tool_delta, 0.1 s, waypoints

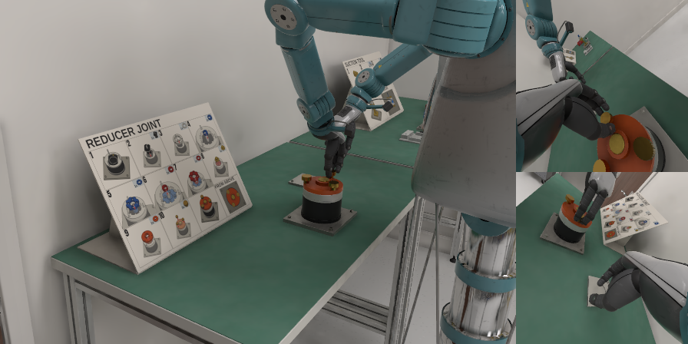R 250 485 1447, 0 100 0, -88 0 -47, 10, tips 16 29 124, 15 65 126, 7 43 74. L 202 467 1255, 1 100 1, -46 1 -89, 26, tips 15 -26 125, 24 -67 125, 7 -67 126. Base. Camera 589, 1 36 93, 100 -3 0

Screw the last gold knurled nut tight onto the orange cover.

R500501500500500501501t500499500i500501499m500500500 L499501501499499486499t500500500i500500500m500500500 B500500500
